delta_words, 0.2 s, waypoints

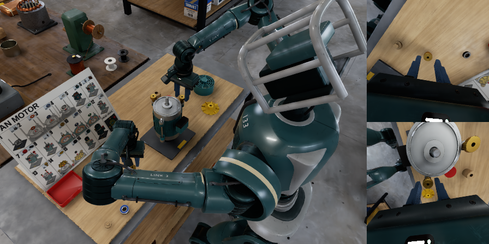R 14 746 777, -1 100 1, -84 -1 55, 34. L -178 905 562, -1 100 1, -100 -1 3, 35. Base. Camera 979, 2 76 65, 100 -3 0

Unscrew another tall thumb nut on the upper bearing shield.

R down 1 tipaway 0 B500500500
